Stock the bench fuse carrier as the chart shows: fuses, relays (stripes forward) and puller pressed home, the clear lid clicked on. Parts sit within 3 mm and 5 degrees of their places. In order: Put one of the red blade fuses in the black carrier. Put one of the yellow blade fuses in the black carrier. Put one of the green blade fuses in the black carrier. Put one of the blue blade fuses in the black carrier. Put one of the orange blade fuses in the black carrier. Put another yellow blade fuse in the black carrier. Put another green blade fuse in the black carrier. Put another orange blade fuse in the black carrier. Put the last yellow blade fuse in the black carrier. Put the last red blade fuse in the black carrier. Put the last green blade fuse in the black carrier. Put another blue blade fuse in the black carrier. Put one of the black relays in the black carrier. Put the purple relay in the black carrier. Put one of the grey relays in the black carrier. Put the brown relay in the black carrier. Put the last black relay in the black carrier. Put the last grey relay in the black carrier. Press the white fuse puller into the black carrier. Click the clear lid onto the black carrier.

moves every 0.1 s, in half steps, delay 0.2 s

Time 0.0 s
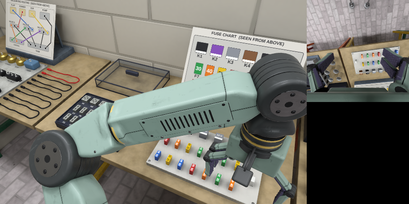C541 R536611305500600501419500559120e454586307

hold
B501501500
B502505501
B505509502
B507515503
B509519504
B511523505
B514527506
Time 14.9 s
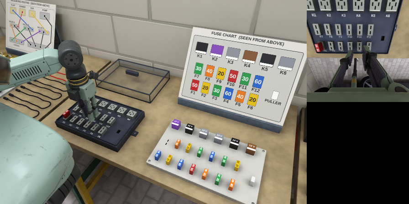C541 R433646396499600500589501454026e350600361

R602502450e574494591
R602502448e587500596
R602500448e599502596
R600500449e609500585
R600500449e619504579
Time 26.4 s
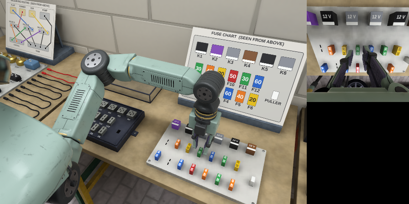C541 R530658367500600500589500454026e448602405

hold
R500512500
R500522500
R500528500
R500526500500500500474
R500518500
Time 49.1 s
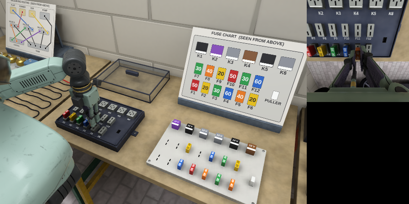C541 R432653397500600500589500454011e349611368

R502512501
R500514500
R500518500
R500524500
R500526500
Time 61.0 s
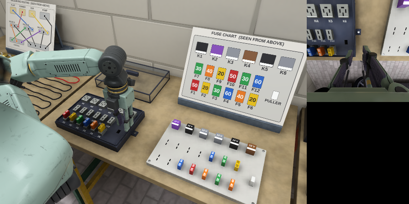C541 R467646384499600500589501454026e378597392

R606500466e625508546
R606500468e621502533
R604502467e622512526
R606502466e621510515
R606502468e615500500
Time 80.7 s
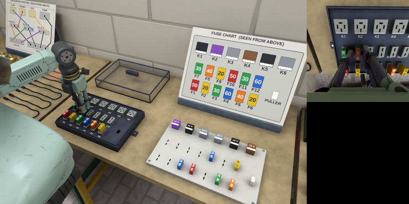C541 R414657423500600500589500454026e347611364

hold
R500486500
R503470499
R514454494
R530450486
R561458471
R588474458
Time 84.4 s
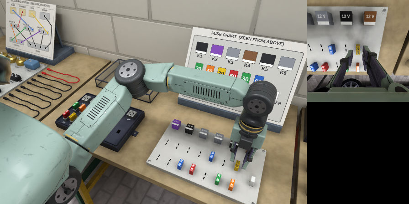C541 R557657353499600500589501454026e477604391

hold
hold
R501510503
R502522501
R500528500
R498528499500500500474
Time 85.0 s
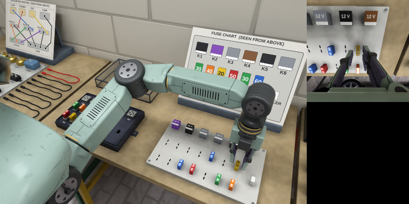C541 R557659353500600500589500454026e476605391

R499520502
R500510500
hold
R500500500
hold
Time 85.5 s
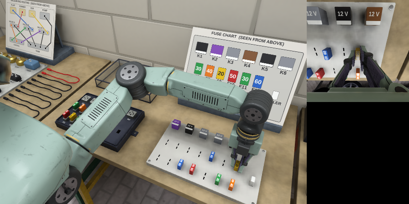C541 R557664353500600500589500454012e476607392

hold
R500488500
R500472500
R495444502e493482496
R485426508
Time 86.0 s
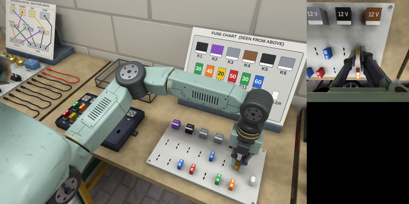C541 R557663353500600500589500454011e476607392

R460422520
R436432531
R412454542
R403476546
R399492548
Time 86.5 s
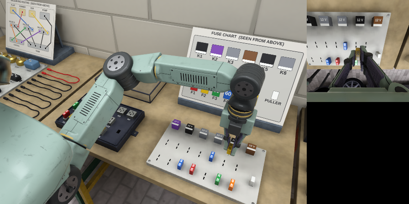C541 R548645358501600500589500454011e468599394

R398498547e400506539
R395502548e395512535
R398502547e395514528
R397502549e391516521
R397500549499500502500e392520515
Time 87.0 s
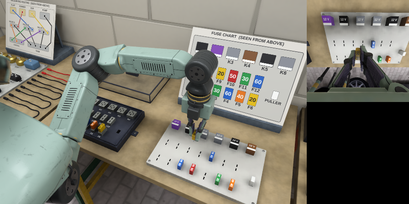C541 R521643370501600500589500454011e442598405

R397502549
R397502549
R398502547
R397500549
R398500547e385508468
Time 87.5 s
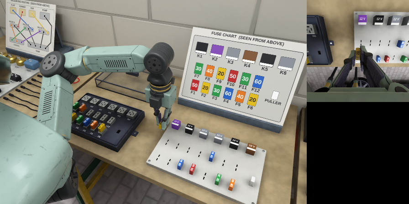C541 R495643383501600500589499454011e413603408

R398502547e386506459
R397502549e390500448
R398502550e397502443
R397500549e400496433
R398498547e410498431
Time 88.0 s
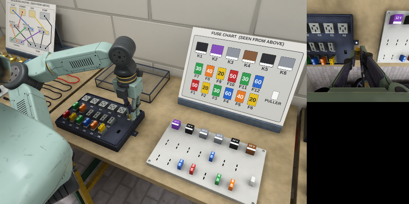C541 R468643396500600500589500454011e384607400

R399500548e420494428
R399502548e429494426
R399504548e438504433
R402508548502500501500e447500433
R411518543e456506442
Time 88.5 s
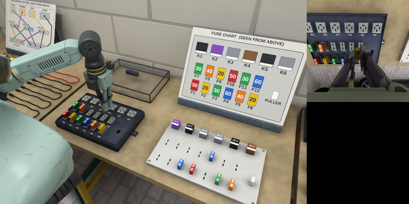C541 R442643409500600500589500454011e361606382

R428526534e467516460
R454534523e477524479
R475536514e487506482
R491526504e495488484
R497516501e499482486
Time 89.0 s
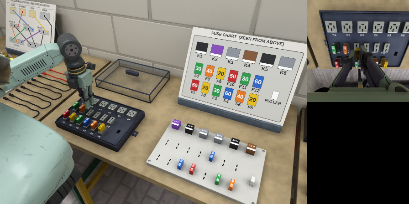C541 R423650418500600500589500454011e350610370

Re499488493
R500504500
hold
hold
hold
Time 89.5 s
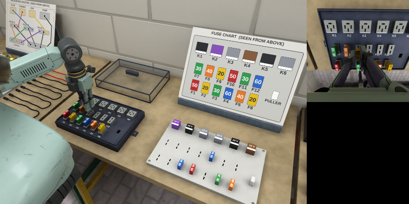C541 R422653419500600500589500454011e350607367

R503502499
R503506499
R503512499
R501514498
R500518500
R501524498
R501526498
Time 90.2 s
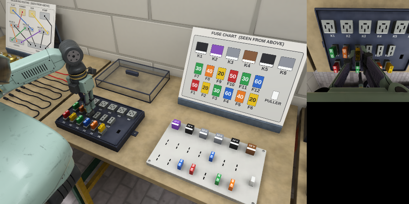C541 R423655418499600500589501454011e350608368

R501526498
hold
hold
R500510500
R501502498
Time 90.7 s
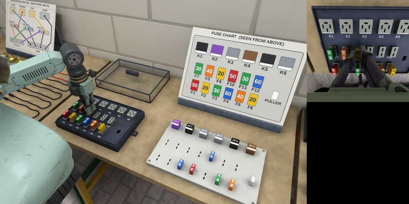C541 R422657418499600501589501454011e349609368

R501500498
hold
hold
R501500498498500499515
hold
hold
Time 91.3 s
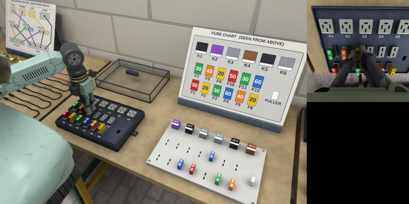C541 R422657418499600500589501454011e349609368

hold
hold
hold
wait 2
R499488502
R502472501
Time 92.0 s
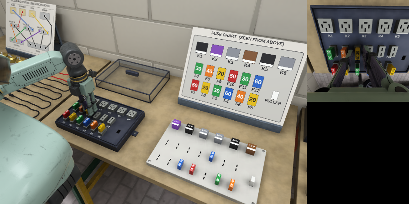C541 R423657418500600500589500454026e349609368

R511456492
R526450482
R553460465
R577474448
R592488438500500500500
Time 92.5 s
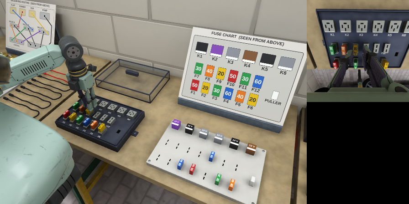C541 R424651417500600500589500454026e351605368

R595496437e542492552
R593500436e549498560
R595500437e557498567
R596500435e568494568
R596502435e580500572
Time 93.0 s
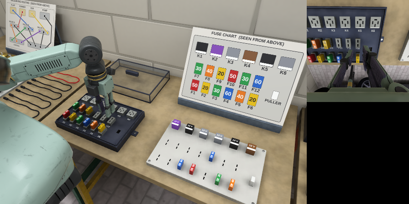C541 R447646401500600500589501454026e361599378

R596502435e590504573
R596500435e604510573
R597500434e612500562
R597500434e620502555
R592500438e619498541
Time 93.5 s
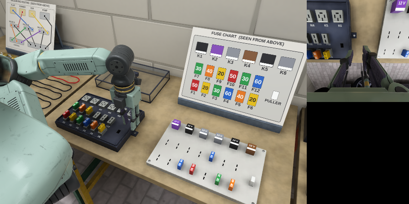C541 R469646386500600500589501454026e384598396

R596500435e630508537
R595500437e628504523
R594502439e630512515
R592506438e623506502
R591514440e616502491
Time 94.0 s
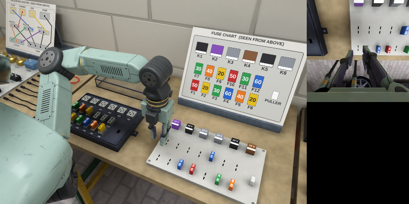C541 R497646367500600500589500454026e417598406

R580528447e606522493
R566540458e588536497
R540546476e555534500
R519542490
R505530498
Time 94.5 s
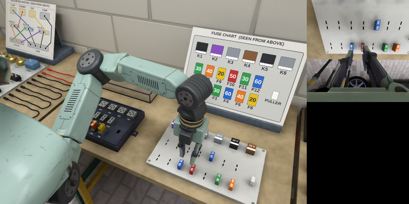C541 R518651352500600500589500454026e447603405

R500516500500500500500
R499506502
hold
hold
R500502500
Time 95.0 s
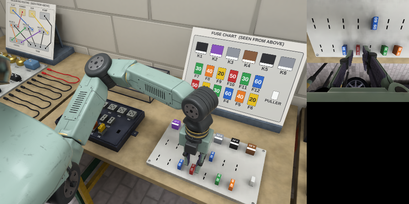C541 R521658350500600500589500454026e450606406

hold
hold
R500510500
R500520500
R500528500
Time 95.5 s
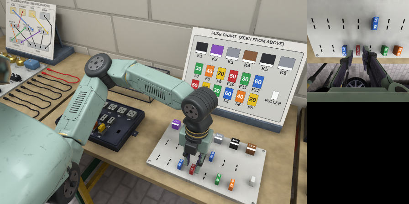C541 R521658350500600500589500454026e450606406

R501526498500500500474
R501518498
R500508500
hold
hold
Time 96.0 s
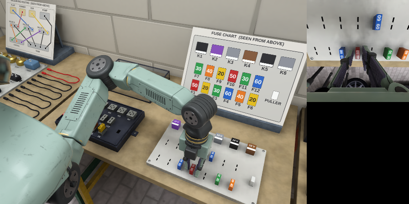C541 R521664350500600500589500454022e451608406

hold
hold
hold
R500490500
R500474500
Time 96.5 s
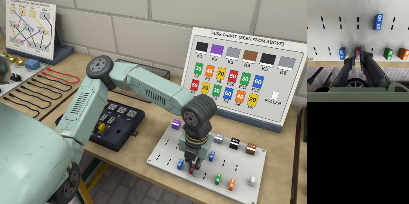C541 R521664350500600500589500454011e450608406

R496448503
R489426508
R467422523
R444432538e436486509
R424454553e415506518
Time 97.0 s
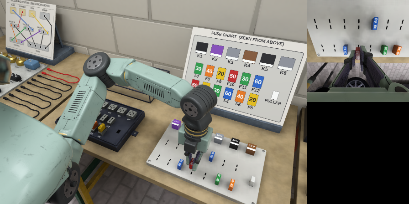C541 R520654351500600500589500454011e449604405

R416474560
R411490561
R408498562
R407502564e377508493
R409502565e376502482
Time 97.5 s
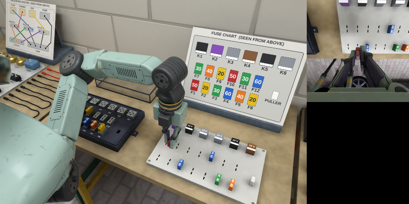C541 R501643364501600500589499454011e426605409

R410500563e374496469
R410502563e377504464
R410500563e383496451
R408500562e391504449
R408500562e397498438
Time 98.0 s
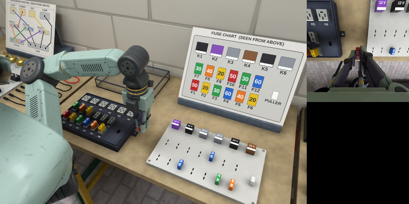C541 R478643381501600500589500454011e394607405

R411502561500500500500e406492430
R412500562e418492429
R410500563e428494430
R410504563e437498435
R412510562e448508445
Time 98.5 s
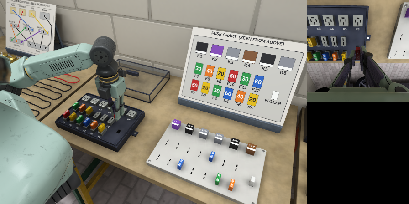C541 R454643397501600499589499454011e367606388

R423518554e459500449
R435528545e468502458
R457532529e477510474
R478534516
R494526506
